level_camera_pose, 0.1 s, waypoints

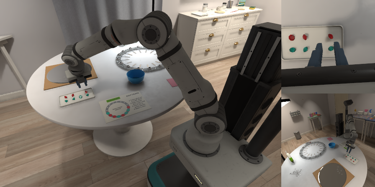R -327 475 693, -16 91 37, 88 -4 47, 24. Base. Camera 557, -1 62 79, 100 2 0
R418619423484591537588496547024 B500500500

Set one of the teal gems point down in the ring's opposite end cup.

R413626418483591537589497546024
